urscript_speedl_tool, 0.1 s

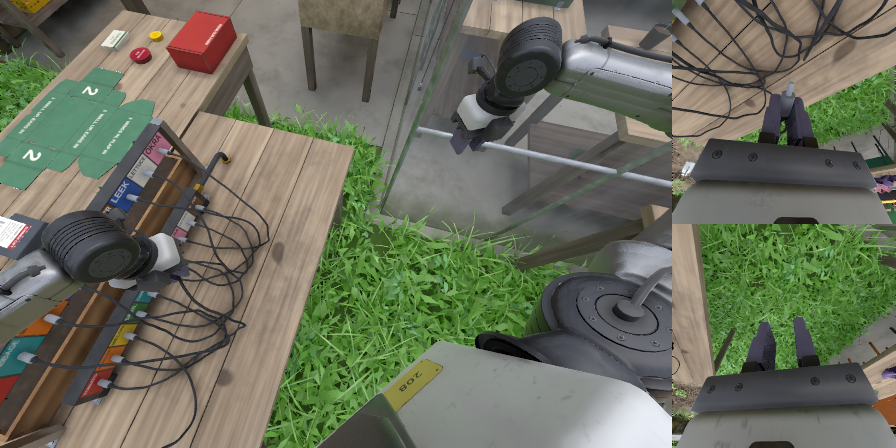R 271 406 342, 0 100 0, 97 0 26, 25. L -317 478 88, 0 100 1, 87 0 49, 12. Base. Head -35 69. Camera 739, 0 93 36, 100 0 0

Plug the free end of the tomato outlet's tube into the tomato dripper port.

speedl(in_tool([0.000, 0.000, 0.000, 0.00, 0.00, 0.00]), a=5) # right
rq_move(186) # right
speedl(in_tool([-0.071, -0.225, -0.005, 0.02, -0.03, -0.50]), a=5) # left
rq_move(254) # left
set_base([0.000, 0.000, 0.00])
set_head([0.00, 0.00])
